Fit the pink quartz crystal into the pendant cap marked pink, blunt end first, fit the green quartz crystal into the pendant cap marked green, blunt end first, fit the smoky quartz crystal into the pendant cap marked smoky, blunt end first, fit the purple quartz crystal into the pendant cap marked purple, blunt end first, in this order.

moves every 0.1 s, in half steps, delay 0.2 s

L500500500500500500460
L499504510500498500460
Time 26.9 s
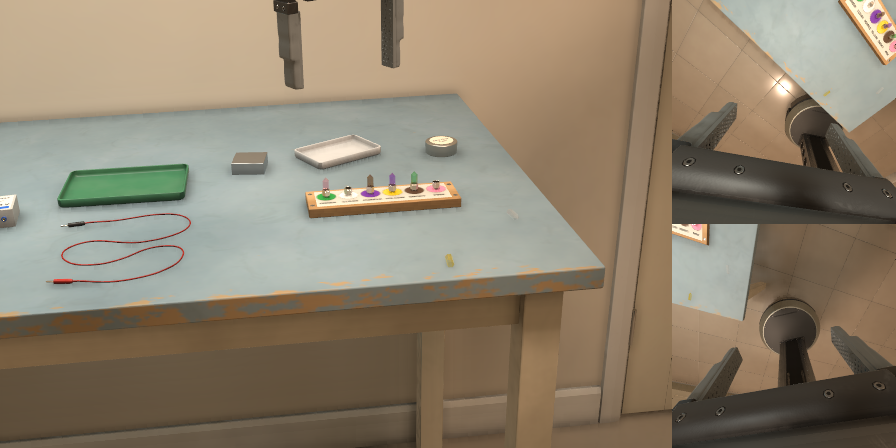C524 R604545516500600500581500558110e660441525 L501559471500600500581500558110e505477411

L498512529500496500460
L494522553500492500460
L492532573500492500460
L490540589500492500460
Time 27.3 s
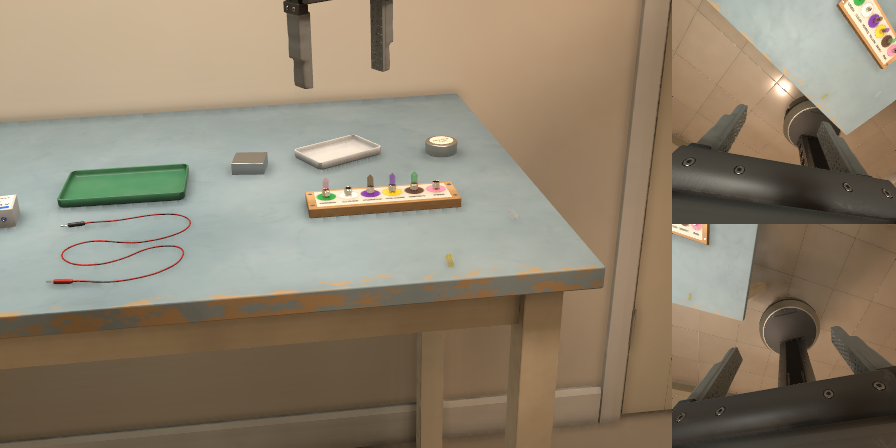C524 R604545516500600500581500558110e660441525 L500561475500600500580500560080e505477414

L489544597500492500462
L489548599502492501500e517526603
L489548599501492502500e521534603
L489550599501492502500e521552603
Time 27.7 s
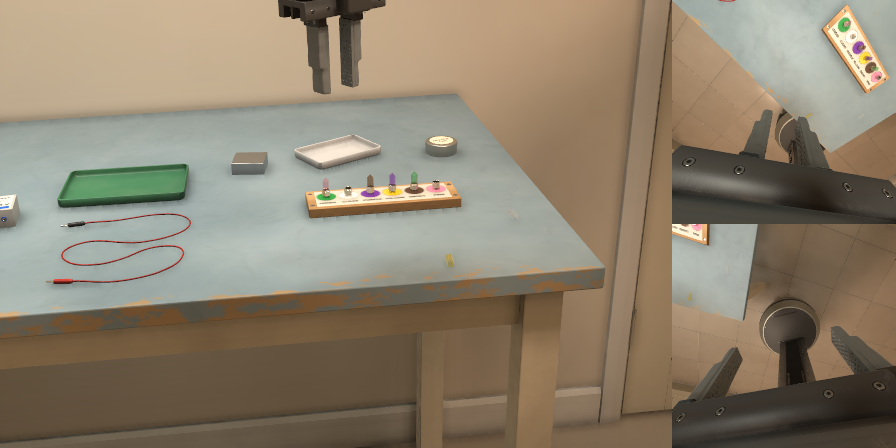C524 R604545516500600500581500558110e660441525 L498569493501600499577500564022e506481432

L489554597502492501500
L490560593502492501500
L489564591502492501500
L490568587501492502500
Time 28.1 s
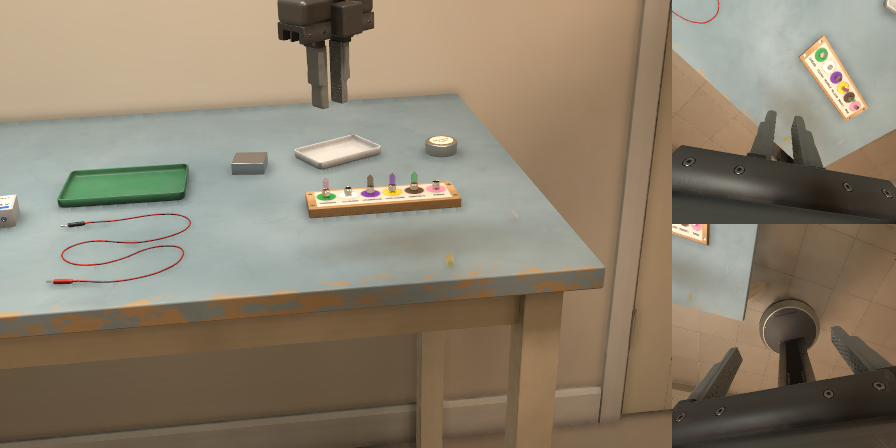C524 R604545516500600500581500558110e660441525 L496579512501600500573500569020e510490452

L490574581499492502500
L491582570500492500500
L491586556502492501500
L493576538501492502500
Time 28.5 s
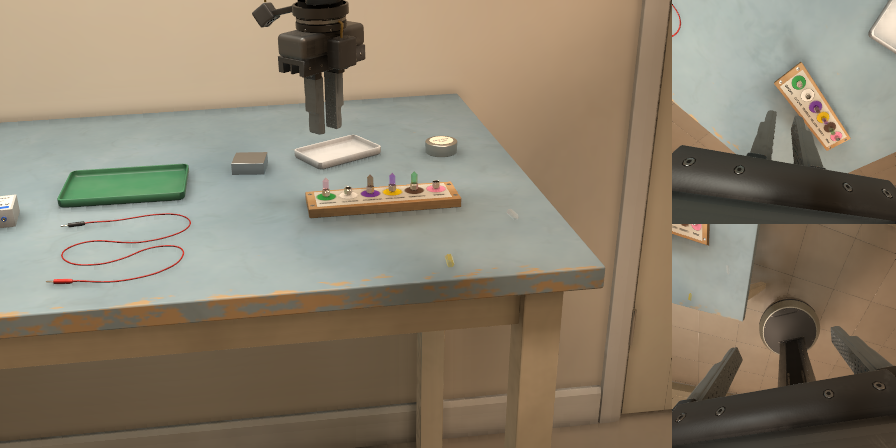C524 R604545516500600500581500558110e660441525 L494594529501600499569500573020e521505473

L496556520501494502500
L498534508501496502500
hold
hold
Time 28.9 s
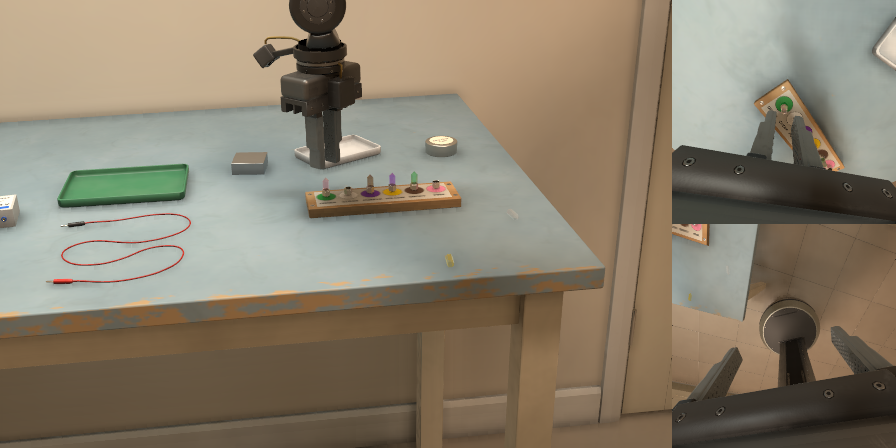C524 R604546516500600500581500558110e660441525 L494608536500600499565500576020e533524485

hold
L500500500
hold
L500504500
L500516500500498500500
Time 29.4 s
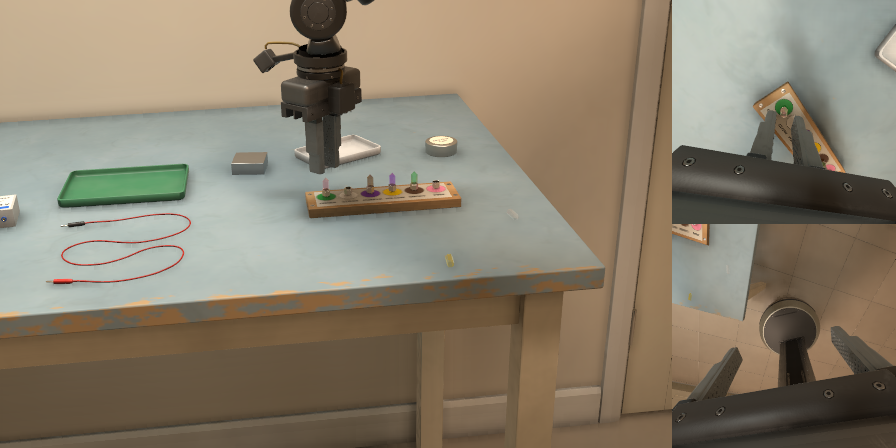C524 R604545516500600500581500558110e660441525 L493609536500600500565500576020e534525486

L500528500
L499530502
L500526500
hold
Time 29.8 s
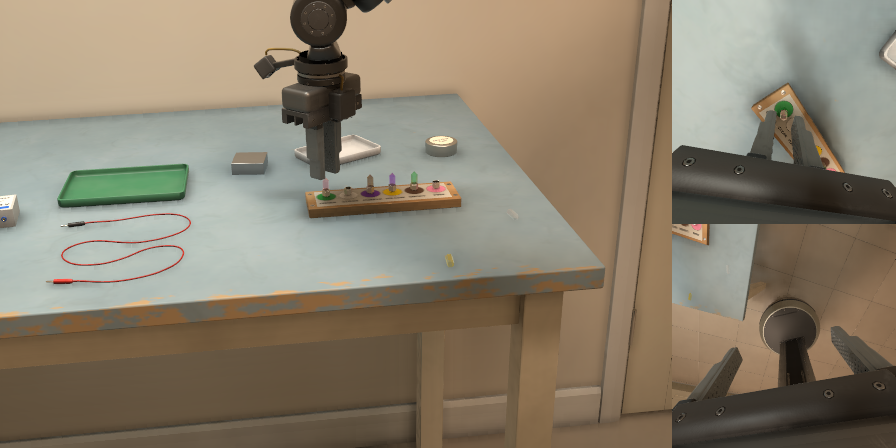C524 R604545516500600500581500558110e660441525 L493612536500600500564500577020e535528486

hold
hold
L500500500500500500480
hold
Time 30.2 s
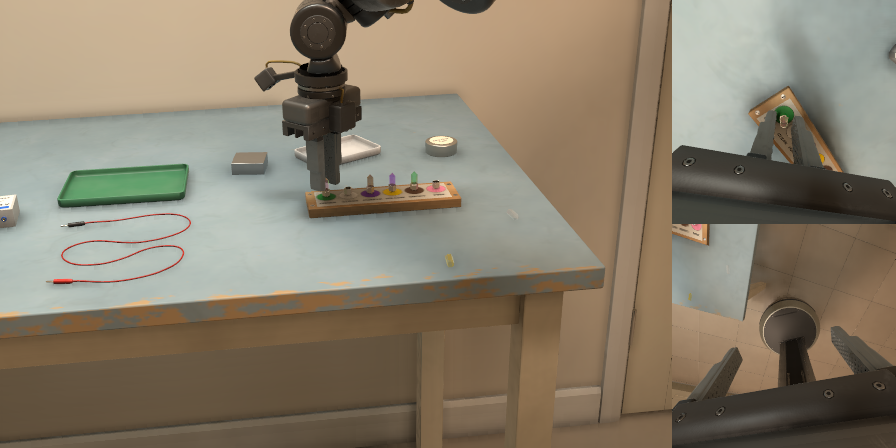C524 R604545516500600500581500558110e660441525 L493615536500600500564500577020e535531486

hold
hold
hold
hold
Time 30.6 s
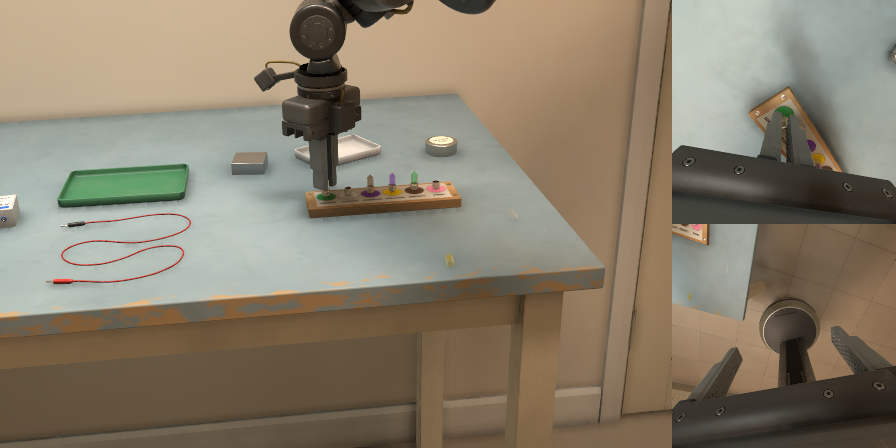C524 R604545516500600500581500558110e660441525 L493615536500600500564500577007e536531486

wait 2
L500482500
L504466501501498498500
L525460501504496495500e468442482
L553462504509496492500e441434459
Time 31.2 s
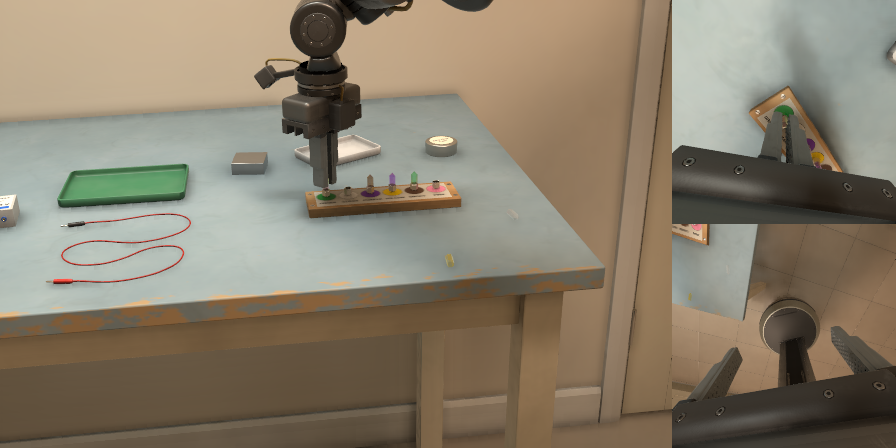C524 R604546516500600500581500558110e660441525 L493613536500600500564500577007e535530486

L583470509511498491500e429442445
L605484511514498490500
L615494512514496490500
L617496513514496490500
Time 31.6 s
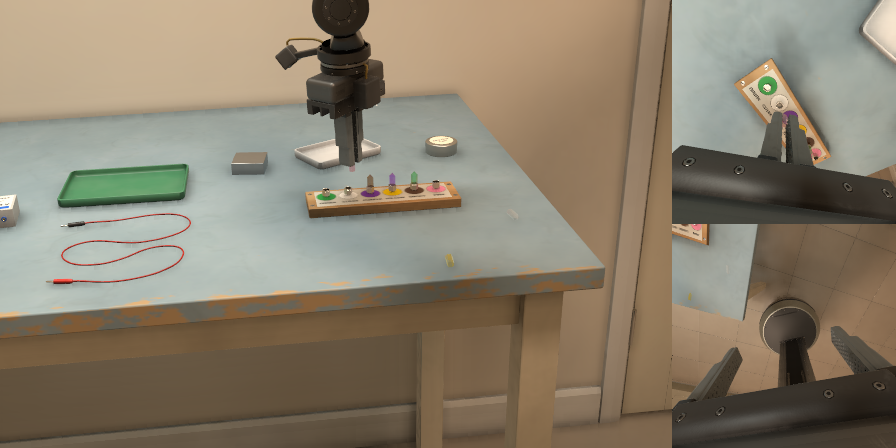C524 R604546516500600500581500558110e660441525 L505607537504600506562493578007e526519479

L603508511512496489500
L583520509512496487500
L551530505512494487500
L523534501512496489500
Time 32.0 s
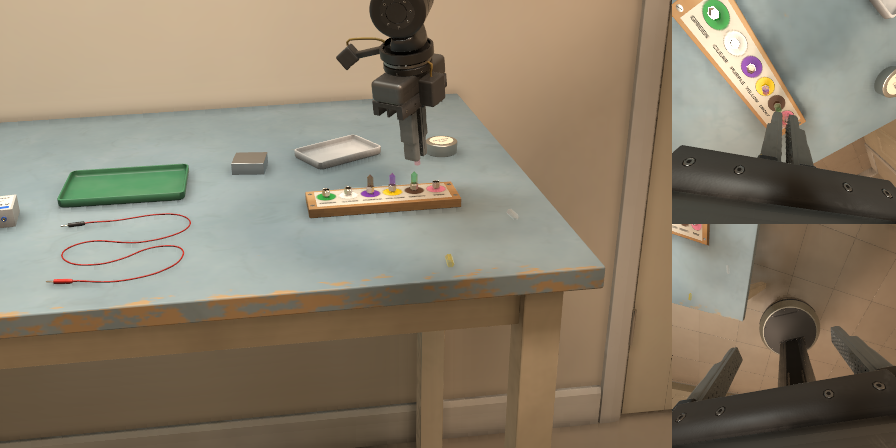C524 R604545516500600500581500558110e660441525 L527607540510598515559482579007e518519471

L505526497509498492500
hold
L500502500
hold
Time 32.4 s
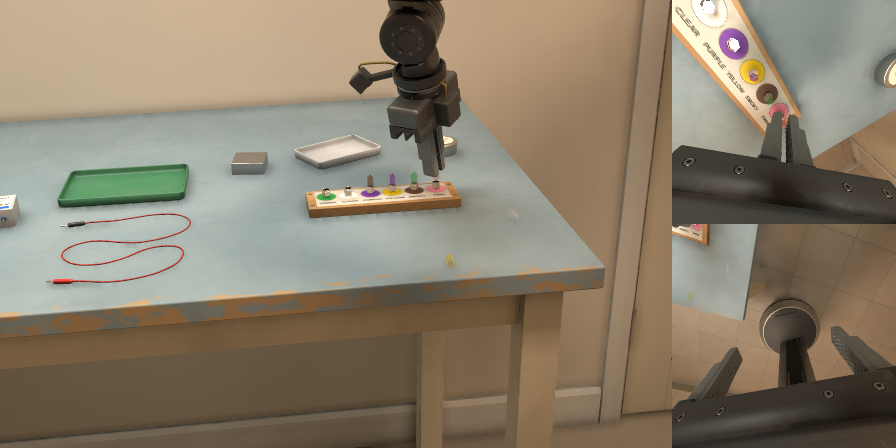C524 R604545516500600500581500558110e660441525 L532613540516596522556472578007e515526467

hold
L501504498
L501506498
L501506498
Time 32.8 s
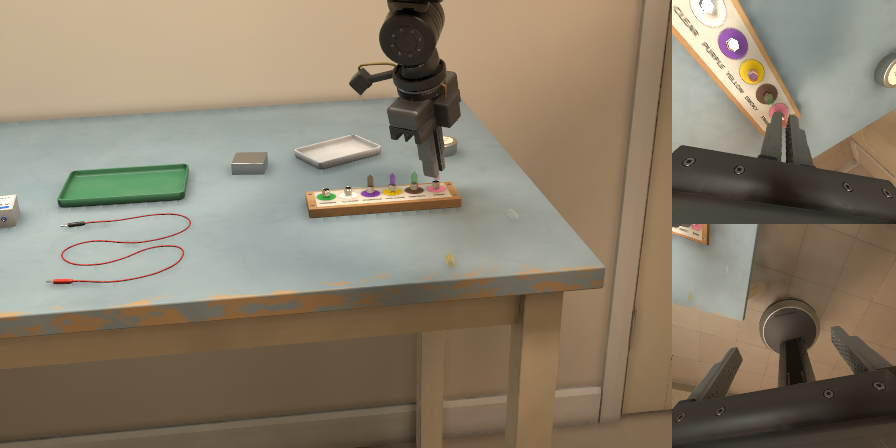C524 R604545516500600500581500558110e660441525 L532613540516596522556472578007e514526467

L499504498e500494500
L497504495499498502500
L497504495494500505500
L501504498487500509500
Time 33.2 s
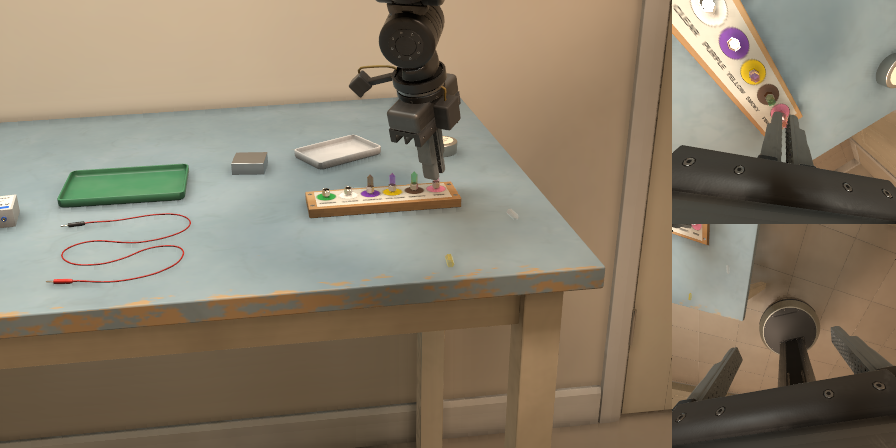C524 R604545516500600500581500558110e660441525 L532613540516596522556472578007e514526467

L500504500476500516500
L501506502473500519500
L501508502475500520500
L501508502483500514500
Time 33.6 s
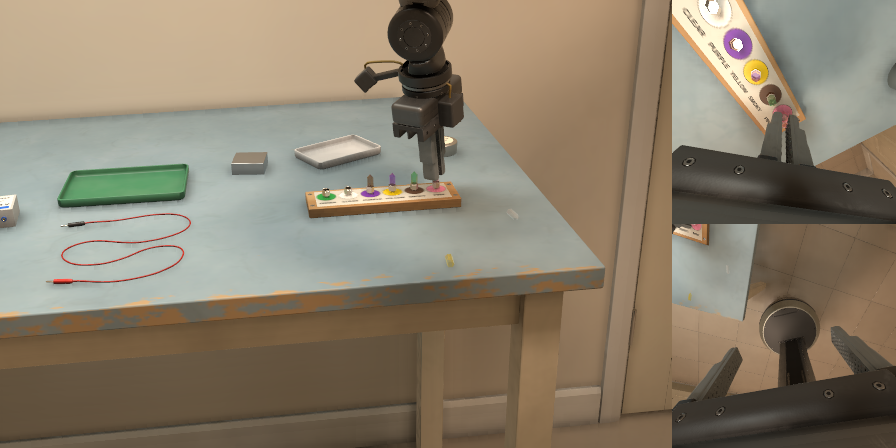C524 R604545516500600500581500558110e660441525 L532614540509599512557485581007e519524472

L501506502489500507500
L500504500495500503500
hold
hold
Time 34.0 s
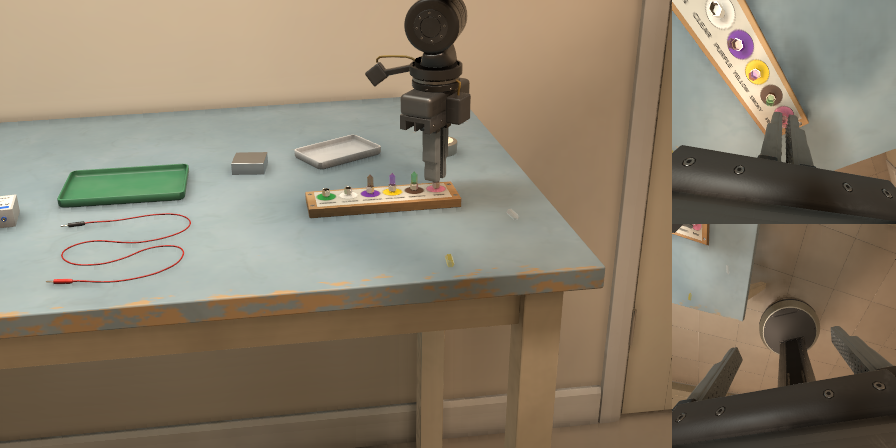C524 R604545516500600500581500558110e660441525 L532615540501600500558499582007e530523483

L500504500500500500513
hold
hold
hold
hold
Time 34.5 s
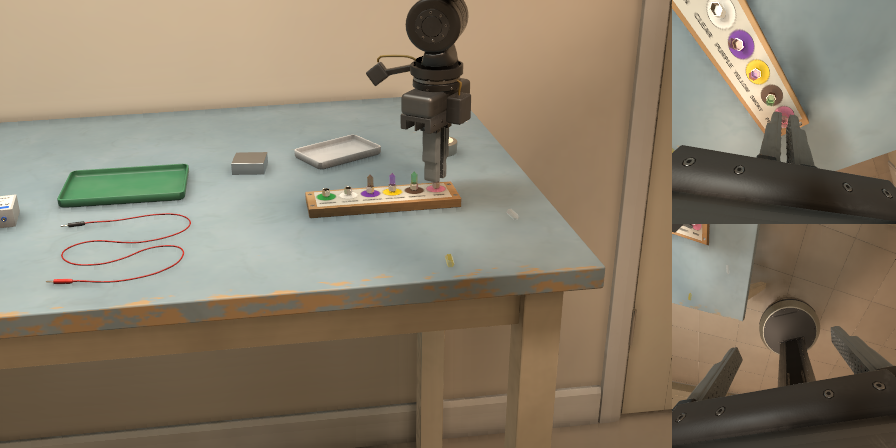C524 R604545516500600500581500558110e660441525 L532615540500600500558500582015e531523483

hold
L500482500500512500500
L498468499500526500500
L480458498500534500500
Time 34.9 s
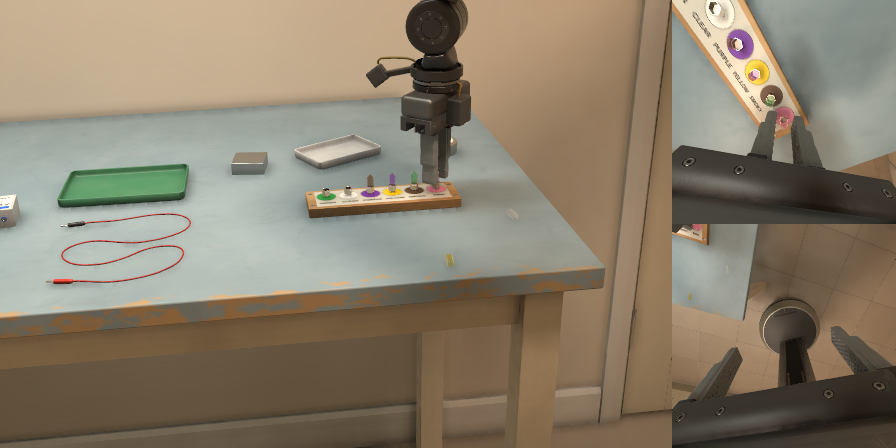C524 R604545516500600500581500558110e660441525 L532615540500600500558500581020e531524483

L464466495500534500500
L459494496500534500500
L470526497500534500500
L484538497500534500500
